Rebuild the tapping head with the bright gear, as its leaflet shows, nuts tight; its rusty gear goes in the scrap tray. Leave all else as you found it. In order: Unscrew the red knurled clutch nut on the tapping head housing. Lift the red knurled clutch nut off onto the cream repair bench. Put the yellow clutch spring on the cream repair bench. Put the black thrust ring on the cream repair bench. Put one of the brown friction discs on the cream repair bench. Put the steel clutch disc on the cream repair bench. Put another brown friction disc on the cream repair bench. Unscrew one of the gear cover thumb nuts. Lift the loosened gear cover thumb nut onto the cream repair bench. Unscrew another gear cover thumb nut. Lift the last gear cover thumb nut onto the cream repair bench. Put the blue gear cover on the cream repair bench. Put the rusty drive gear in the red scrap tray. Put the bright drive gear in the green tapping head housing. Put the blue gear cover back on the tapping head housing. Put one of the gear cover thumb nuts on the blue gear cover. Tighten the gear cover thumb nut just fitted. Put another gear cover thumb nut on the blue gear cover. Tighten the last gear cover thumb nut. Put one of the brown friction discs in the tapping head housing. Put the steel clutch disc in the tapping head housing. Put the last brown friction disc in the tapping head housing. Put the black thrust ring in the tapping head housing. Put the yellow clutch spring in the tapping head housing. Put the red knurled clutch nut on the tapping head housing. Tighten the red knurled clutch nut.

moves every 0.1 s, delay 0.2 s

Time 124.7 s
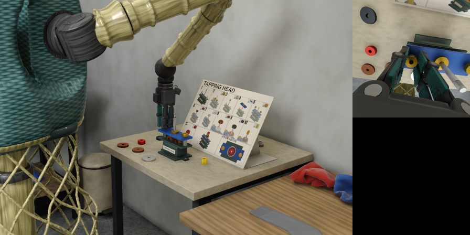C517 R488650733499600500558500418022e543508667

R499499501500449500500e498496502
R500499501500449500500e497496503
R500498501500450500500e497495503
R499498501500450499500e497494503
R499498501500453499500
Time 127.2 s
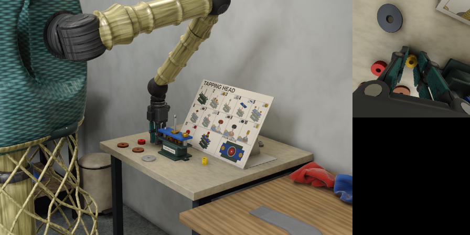C517 R480675750500600500565500424022e534523695

hold
hold
hold
R499501500500500501512
hold
R500500500500500500500
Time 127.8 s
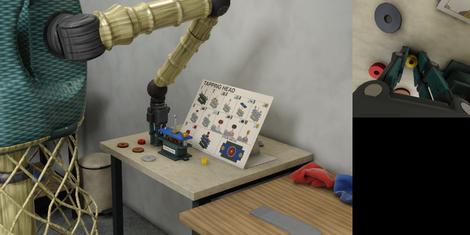C517 R480676750500600500565500424022e534524696

hold
R500496500500505500500
R499488500500515500500
R500476499500526500500e504486488
R501463499500537500500e506477481
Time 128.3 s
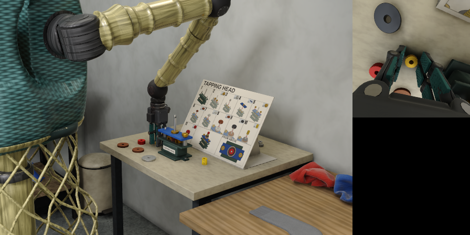C517 R480675750500600500563500422034e534524696

R502453497500543500500e506470476
R503450494500545500500e505467473
R507453488500545500500e506467468
R513457480500545500500e507468461
R519463472500546500500e508471456
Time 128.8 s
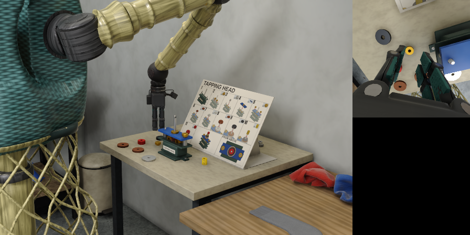C517 R481655748500600501498501400034e536511685

R523471465499546500500e510475451
R525476462499545501500e509480449
R526479462500545501500e508482445
R526479461500545500500e506484444
R526479460499545500500e503485444
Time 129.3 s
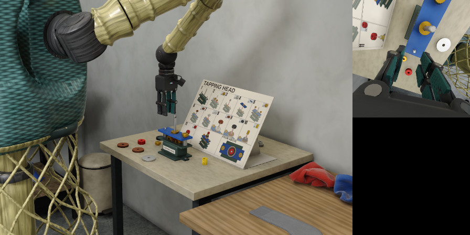C517 R491636732500600501422500437034e541496659

R525487462499546500500e502490449
R524504465499546500500e503500461
R520523472499541500500e506511479
R512539483499533500500e510521502
R505545493499522500500e511526517
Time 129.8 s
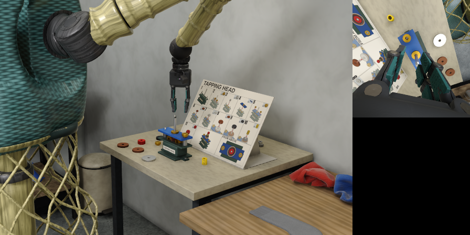C517 R505629711500600501402500519034e544490630

R501540498499510499500e509524521
R500530499
R499519500
R499510500
hold
